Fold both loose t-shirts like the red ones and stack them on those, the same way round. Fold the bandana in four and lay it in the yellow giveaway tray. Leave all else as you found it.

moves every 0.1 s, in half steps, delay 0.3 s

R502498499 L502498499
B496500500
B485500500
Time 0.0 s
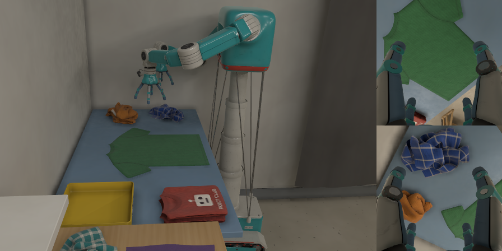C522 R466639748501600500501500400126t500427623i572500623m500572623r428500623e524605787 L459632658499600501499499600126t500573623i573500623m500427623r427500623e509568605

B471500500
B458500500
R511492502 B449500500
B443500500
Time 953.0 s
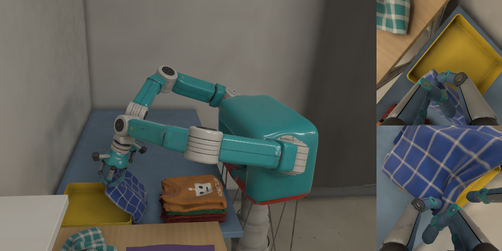C522 R444660527470594485405469496001t500496621i483500579m500511624r402500606e482594604 L442656490466593487406466498000t500505621i483500579m500492622r402500606e519599455

R473524496499506509500 L473524496502504510500
R474524495499504509500 L474524495502504510500
R477524496499504509500 L477524496503504507500
R480520497499504509500 L481522496503504507500m500508496
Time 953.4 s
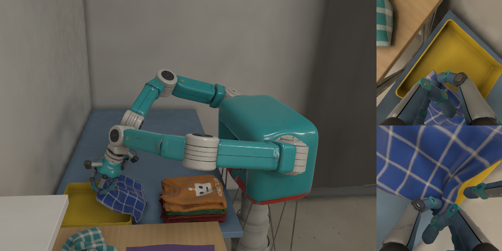C522 R436666526462591486408461502001t500496620i483500579m500511624r402500606e482597599 L435662489459591491409459502000t500505621i483500579m500492622r402500606e517604456

R481520496498504507500 L482520498503504507500
R481518496500504506500 L483520496502502506500
R484518498500502506500 L486518497502502506500
R489516498500502506500 L489518498502502506500
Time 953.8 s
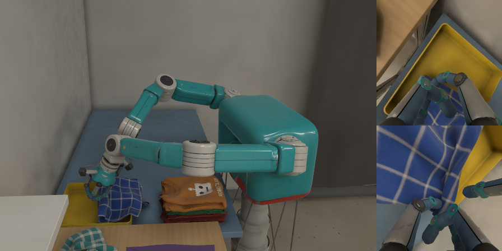C522 R431672525456589487410456505001t500496620i483500579m500511624r402500606e481601596 L429668488454588494411454504000t500504620i483500579m500494621r402500606e516609456

R490512497500502504500 L490514497501502504500
R495506498 L494506500
Le500496504
hold
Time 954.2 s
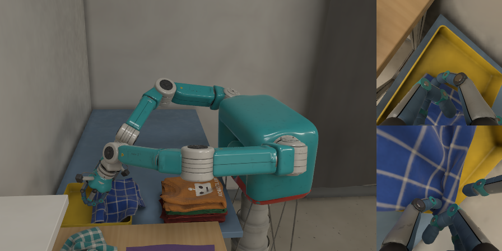C522 R427676525452587488412452507001t500496620i483500579m500511624r402500606e481605593 L426673488451587496413451504000t500504620i483500579m500495621r402500606e515614456

L502496499
hold
hold
hold
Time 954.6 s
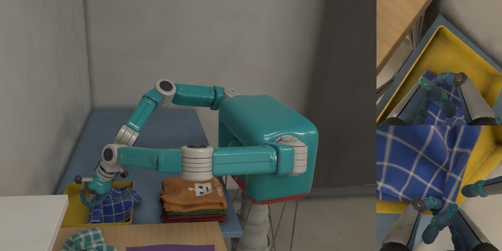C522 R426677524451587488413452507001t500496620i483500579m500511624r402500606e481606593 L425673488450587496413450505000t500504620i483500579m500495621r402500606e515614457

hold
hold
hold
hold
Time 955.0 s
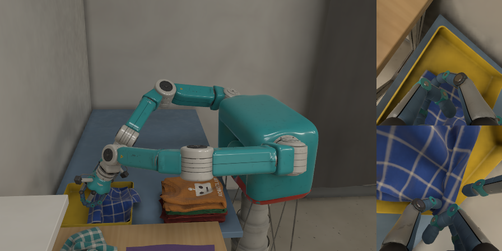C522 R427677524451587488413452507001t500496620i483500579m500511624r402500606e481606593 L425674487450587496413450504000t500504620i483500579m500495621r402500606e515614457

hold
hold
R495496498 L506492498504496500500
R488498496499498503500 L509488495511490500500
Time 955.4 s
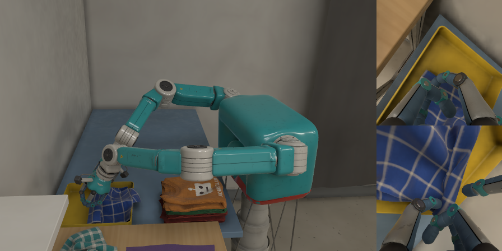C522 R426677524451587488413452507001t500496620i483500579m500511624r402500606e481606593 L425674487450587496413450504000t500504620i483500579m500495621r402500606e515614457

R484498493497494503500 L511484489515486501500
R482498492497492503500 L513484489517484500500
R480500488499492503500 L515482488519484499500
R482500486499492503500 L516482487519482499500
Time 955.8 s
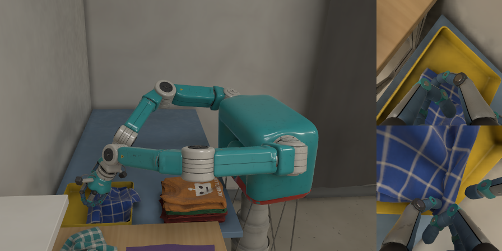C522 R425677524451586487413451506001t500496620i483500579m500511624r402500606e481607592 L426672486450587498413450498000t500504620i483500579m500495621r402500606e516613456

R481502484497490503500 L516482487520480496500
R481502484497488503500 L517484489520480496500
R483504483500486504500 L517486489519480495500
R486506482500486504500 L518488491519482495500
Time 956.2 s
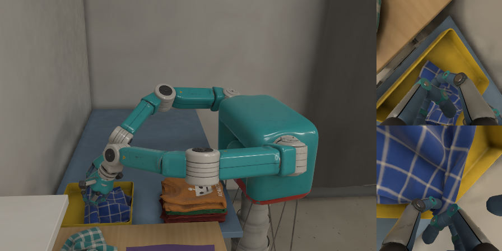C522 R420678521450585483414450501001t500496620i483500579m500511624r402500606e481611591 L429669484451587504414453479000t500504620i483500579m500495621r402500606e518612450

R493506481500484504500 L516488492519482495500
R496506480500482504500 L517490493519482493500
R501508480500482504500 L517490493517480493500
R505510479501482504500 L517492493515482494500
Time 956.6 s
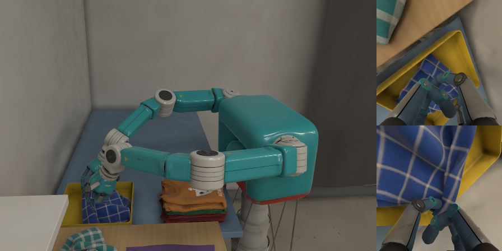C522 R416679517450584477415447493001t500496620i483500579m500511624r402500606e482616588 L432667482453588510417460461000t500504620i483500579m500495621r402500606e521612444

R507510478502480506500 L517492493514484492500
R508512476502480506500 L515494494514484492500e505496492
R507514474502480506500 L514494497514486492500e505494492
R508514476503480507500 L514492497512488493500
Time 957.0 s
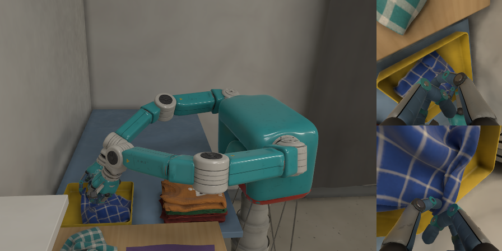C522 R416682512451582471419445481001t500496620i483500579m500511624r402500606e483619586 L436665480456589515422470445000t500504620i483500579m500495621r402500606e523612441

R510514475503480507500 L514494497510488492500
R510514477505480507500 L513496499508490493500
R510514477504482505500 L511496500506492493500
R509512479504484505500 L508496499504494494500
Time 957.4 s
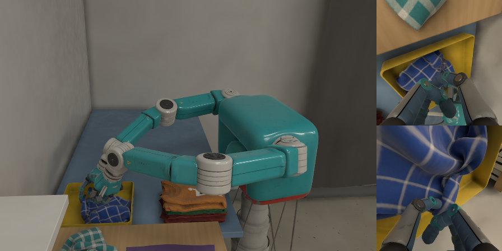C522 R418686506452581465425442467001t500496620i483500579m500511624r402500606e484624582 L438665479460589519427481435000t500504620i483500579m500495621r402500606e525611438

R511510483502486506500 L506496500505494496500
R508508486502488506500 L507496502503496497500
R505504492501492502500
hold
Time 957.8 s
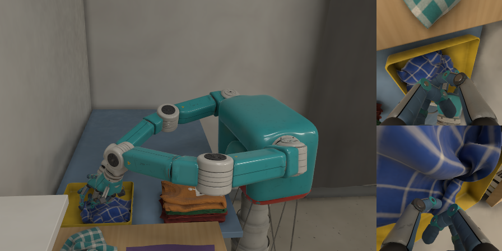C522 R420689501454580461434440455001t500496620i483500579m500511624r402500606e487629578 L440664479463590521430488429000t500504620i483500579m500495621r402500606e526611438

R503498501500500500500
hold
hold
hold
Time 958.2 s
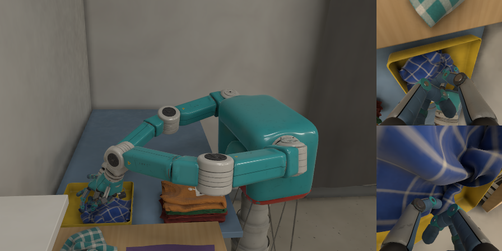C522 R420690500455580460436440453001t500496620i483500579m500511624r402500606e488630577 L441664479464591521431489429000t500504620i483500579m500495621r402500606e526611438

hold
R500494500
hold
hold
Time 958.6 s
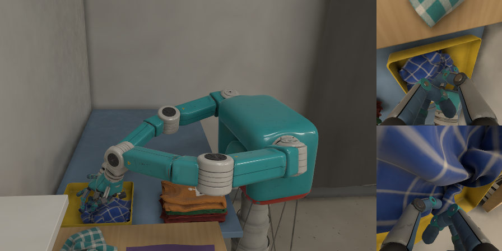C522 R420690500455580460436440453001t500496620i483500579m500511624r402500606e488630577 L441664479464591521431489429000t500504620i483500579m500495621r402500606e526611438

hold
hold
Lt500512502m500493500
hold
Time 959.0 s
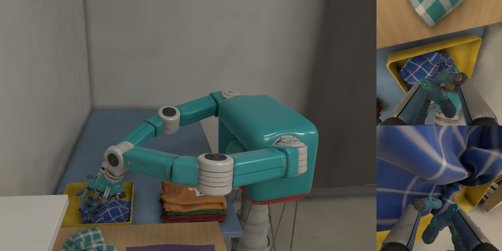C522 R420690500455580460436440453001t500496620i483500579m500511624r402500606e488630576 L441664479464591521431489429000t500504620i483500579m500495621r402500606e526611438

Lt500512501m500493500
Lt500512501m500492501
Lt500512500m500491501
Lt500508499m500490502
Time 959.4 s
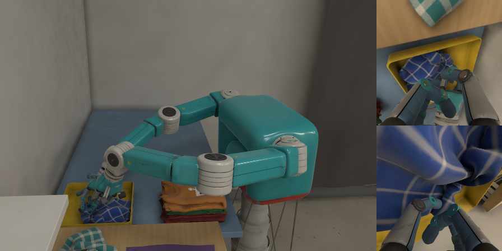C522 R420690500455580460436440453001t500496620i483500579m500511624r402500606e488630576 L441664479464591521431489429011t500514622i483500579m500490620r402500606e526611438

Lt500503498m500489502
Lt500500498m500489501
Lt500501500
Lt500504502
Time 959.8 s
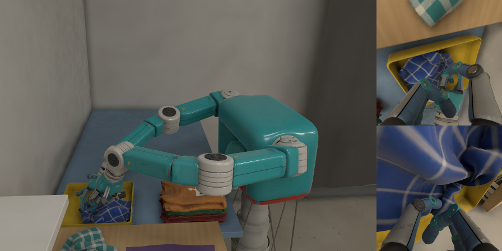C522 R420690500455580460436440453001t500496620i483500579m500511624r402500606e488630576 L441664479464591521431489429034t500526621i483500579m500479622r402500606e526611438

hold
Lm500499501
Rt500494501m500506500
Rt500488502m500507500
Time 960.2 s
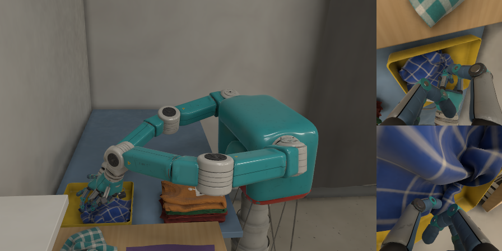C522 R420690500455580460436440453001t500496620i483500579m500511624r402500606e488630576 L441664479464591521431489429044t500529622i483500579m500471623r402500606e526611438

Rt500490501
Rt500496499m500507499
Rm500507499
Rm500507499
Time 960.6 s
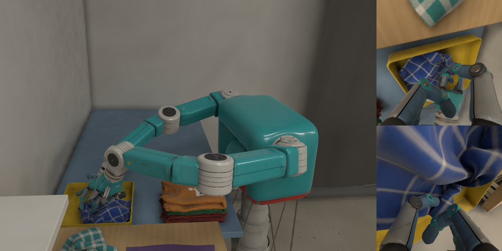C522 R420690500455580460436440453016t500487622i483500579m500516624r402500606e488630576 L441664479464591521431489429046t500529623i483500579m500470624r402500606e526611438

R502496499m500509500
Rm500510500
Rm500510500
Rm500509500
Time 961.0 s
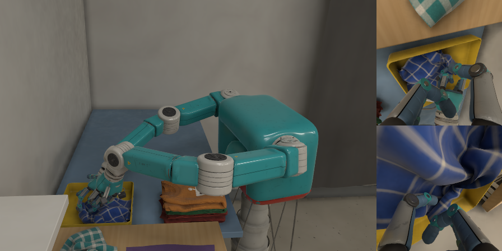C522 R420690500455580460436440453023t500487620i483500579m500524623r402500606e488630576 L441664479464591521431489429046t500529623i483500579m500470624r402500606e526611438

hold
hold
hold
R503492501
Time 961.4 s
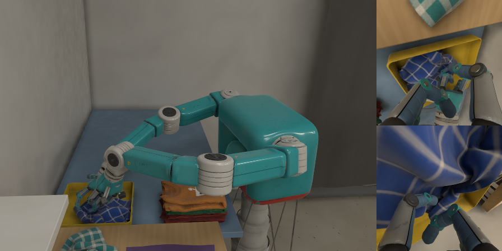C522 R420690500455580460436440453034t500487620i483500579m500535623r402500606e488630576 L441664479464591521431489429046t500529623i483500579m500470624r402500606e526611438

R503486503t500499501
R503482503t500498501
R505480502499500498500t500498502
R506478504499502496500t500497502e493478505
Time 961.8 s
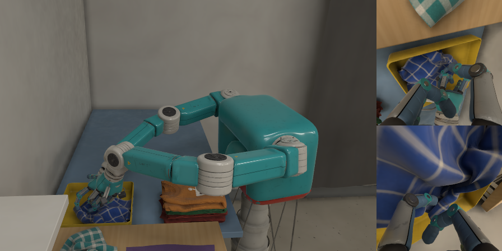C522 R420689500455580460436440453035t500487620i483500579m500536623r402500606e488629577 L441664479464591521431489429046t500529623i483500579m500470624r402500606e526611438

R506478504499504496500e494478507
R507476506499504496500
R507476508500504494500
R505474509500504494500
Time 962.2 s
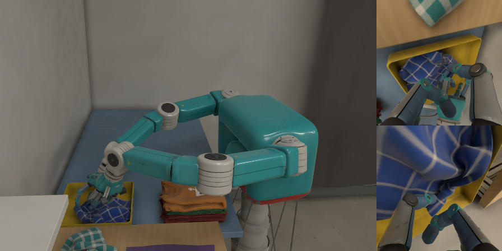C522 R421686500456580460434441454038t500484623i483500579m500536623r402500606e487626578 L441664479464591521431489429046t500529623i483500579m500470624r402500606e526611438

R508474510497506493500
R509474512496508491500 L503498501500498500500
R508474516496508491500 L501498502
R509474518496512489500 L498500505503496501500
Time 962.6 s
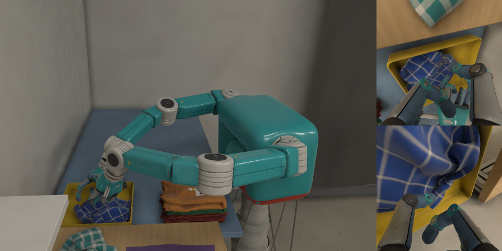C522 R422680502458582461429444457039t500484623i483500579m500536623r402500606e485621582 L441664479464591521431489429046t500529623i483500579m500470624r402500606e526611438

R509474522494514485500 L495502508503494501500
R510476526493516483500 L492506512503492501500
R509474529493520481500 L489508515503490501500
R508474531492522479500 L486510518503488501500
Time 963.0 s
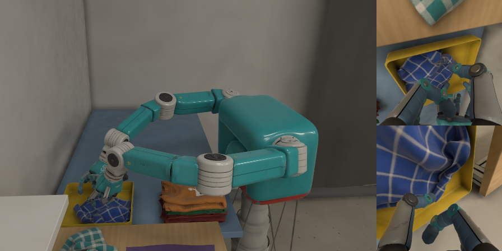C522 R424676505462584461422448464039t500484623i483500579m500536623r402500606e483618585 L440665480463590521432489427046t500529623i483500579m500470624r402500606e525611438

R509478535494524479500 L484510519503486501500
R508478538494526479500e493476531 L483512522503484503500
R510478537494526479500 L482512524503482503500
R510480537493526477500 L482514524505482502500
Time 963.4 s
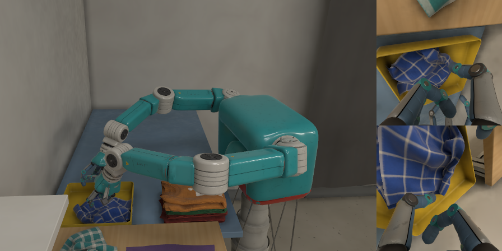C522 R426671513469587462410460482039t500484623i483500579m500536623r402500606e480613594 L437668484461590520440491421046t500529623i483500579m500470624r402500606e522613442

R508484538493526477500 L480516525505482502500
R506484536496526478500 L481514522505484502500
R507484534496526480500 L481512522503484503500
R508486531497524482500 L484510519503484503500
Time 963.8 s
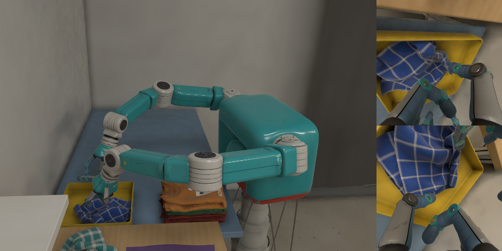C522 R427668520475590463404473500039t500484623i483500579m500536623r402500606e479609599 L433671488457589518450493414046t500529623i483500579m500470624r402500606e520614446

R508488531497522482500 L484510519505486502500
R506488528498520484500 L486510518505488502500
R505490524499516487500 L489508515503490503500
R503492514500510494500 L495502508501494502500
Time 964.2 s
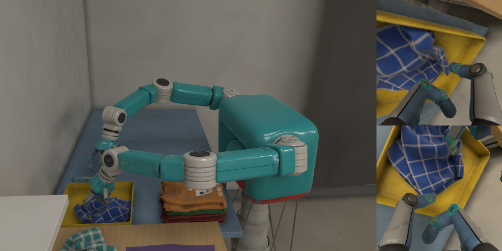C522 R429665527482592465403488519039t500484623i483500579m500536623r402500606e478608605 L428674493454587515460495408046t500529623i483500579m500470624r402500606e517616452

hold
hold
hold
Rm500494500r502500502
